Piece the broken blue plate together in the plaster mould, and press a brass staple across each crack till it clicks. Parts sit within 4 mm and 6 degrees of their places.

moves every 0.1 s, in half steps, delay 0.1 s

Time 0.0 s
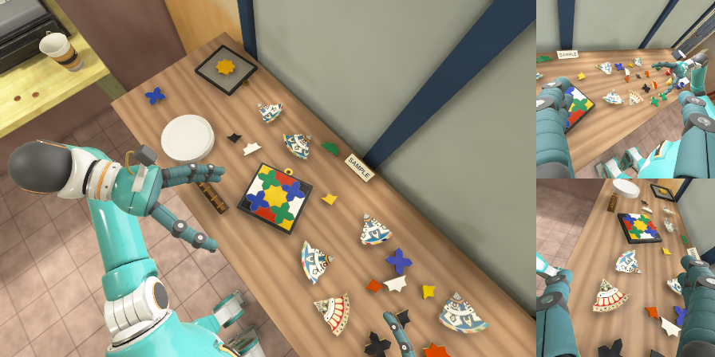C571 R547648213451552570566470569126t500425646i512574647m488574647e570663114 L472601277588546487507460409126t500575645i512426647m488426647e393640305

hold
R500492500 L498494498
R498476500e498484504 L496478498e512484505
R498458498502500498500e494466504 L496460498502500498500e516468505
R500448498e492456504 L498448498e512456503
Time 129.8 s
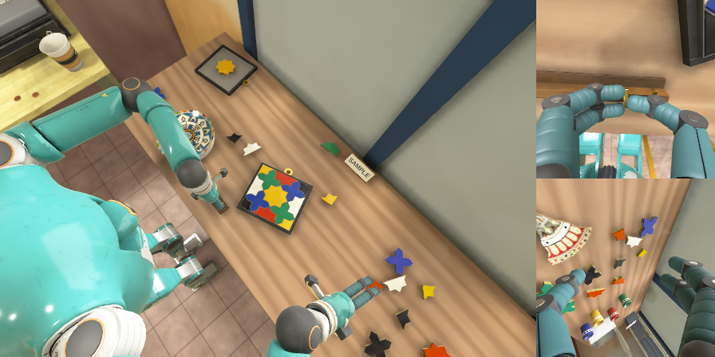C571 R546659232564576507557446562096t500441645i512558646m488551646e475601162 L450695305500600500566500425001t500510629i512491631m488492631e404639365

L500498502t500499498i500502498m500502497
L500490502m500501498
L500480500t500496498i500502499
L498472504t500497499
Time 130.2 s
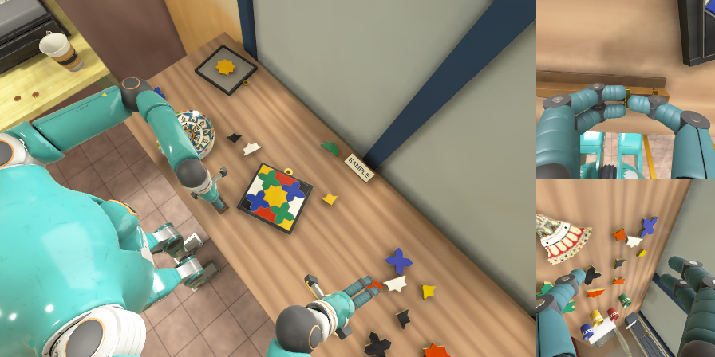C571 R546659232564576507557446562096t500441645i512558646m488551646e475601162 L450694306500600500566500425000t500511628i512493630m488494629e404638365

L493462516500504500500m500501501
L487458533500506500500
L471474561500508500500t500497498
L460492582500512500500e431484559
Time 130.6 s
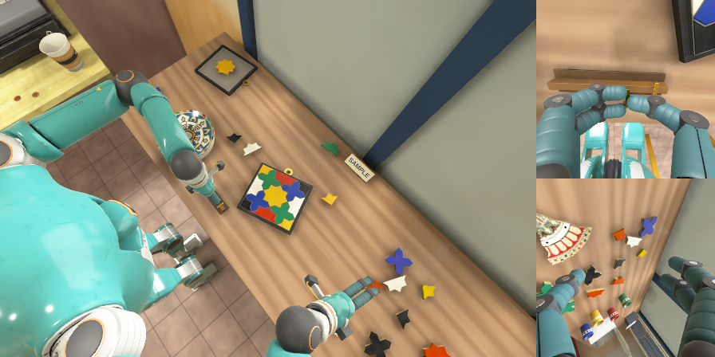C571 R546659232564576507557446562096t500441645i512558646m488551646e475601162 L447686311500600500563500423000t500510629i512493630m488493631e399633371

L456502590500514500500
L458502590500514500500
L458502590500514500500
L458502590502514500500
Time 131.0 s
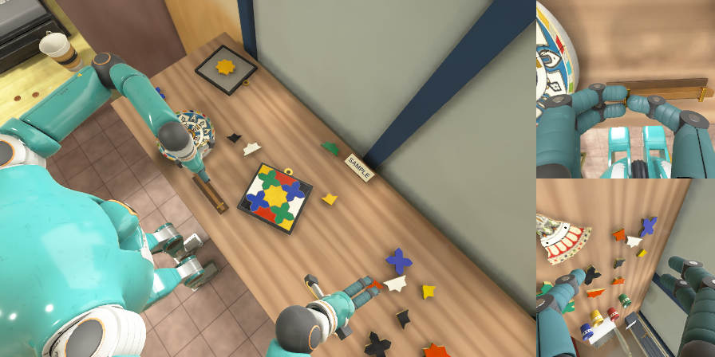C571 R546659232564576507557446562096t500441645i512558646m488551646e475601162 L439686328500600500556500417000t500510629i512493630m488493631e385631381

L458502590502514502500
L458502590500514502500
L458502590500512500500
L458502592502512500500
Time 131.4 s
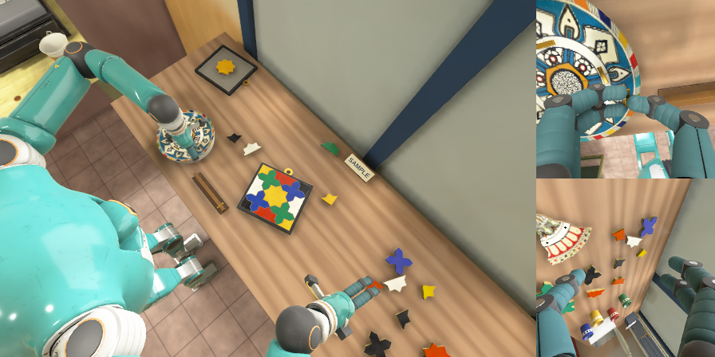C571 R546659232564576507557446562096t500441645i512558646m488551646e475601162 L429686348500600500547500412000t500510629i512493630m488493631e366629388

L458502592502514500500
L458502588500514500500
L461508580500512502500
L469514567502510500500
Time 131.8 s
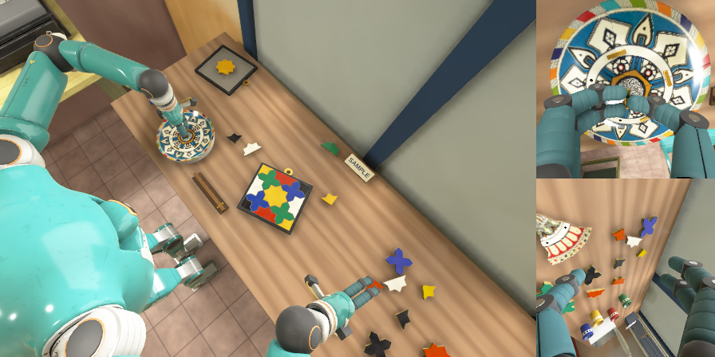C571 R546659232564576507557446562096t500441645i512558646m488551646e475601162 L420686368500600499538499408000t500510629i512493630m488493631e348626391

L482520539502506500500
L493524514
L500516500e502500500
hold
